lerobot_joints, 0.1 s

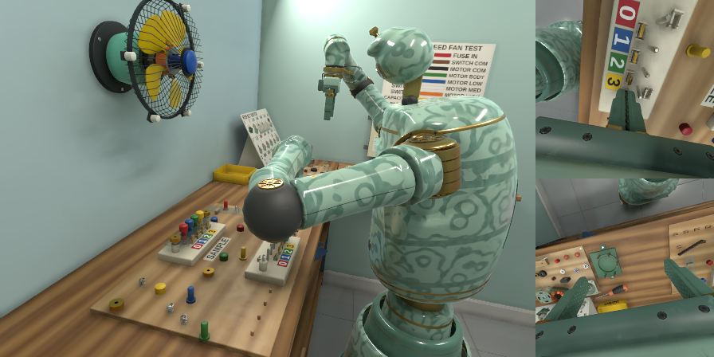R joints 148 60 -86 125 -101 141 -161, 333 -251 321, 0 0 -100, 0 100 0, 110. L joints 91 43 -83 134 121 -117 39, 380 146 52, 1 -1 -100, 100 -1 1, 2. Torso joints 212. Base. Camera 250 873 426, 23 -93 -30, -96 -26 6
{"right_j1.pos": 147.7, "right_j2.pos": 60.2, "right_j3.pos": -86.2, "right_j4.pos": 124.8, "right_j5.pos": -101.1, "right_j6.pos": 141.1, "right_j7.pos": -161.4, "right_grip.pos": 100, "left_j1.pos": 91.1, "left_j2.pos": 43.3, "left_j3.pos": -82.6, "left_j4.pos": 134.2, "left_j5.pos": 120.7, "left_j6.pos": -116.7, "left_j7.pos": 38.6, "left_grip.pos": 2, "t1.pos": 211.6, "forward.pos": 0.0, "left.pos": 0.0, "turn_left.pos": 0.0}

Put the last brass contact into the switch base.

{"right_j1.pos": 147.9, "right_j2.pos": 60.2, "right_j3.pos": -86.2, "right_j4.pos": 124.8, "right_j5.pos": -101.1, "right_j6.pos": 141.3, "right_j7.pos": -161.5, "right_grip.pos": 100, "left_j1.pos": 91.4, "left_j2.pos": 42.9, "left_j3.pos": -83.0, "left_j4.pos": 134.0, "left_j5.pos": 120.9, "left_j6.pos": -117.0, "left_j7.pos": 39.0, "left_grip.pos": 15, "t1.pos": 211.6, "forward.pos": 0.0, "left.pos": 0.1, "turn_left.pos": 0.0}
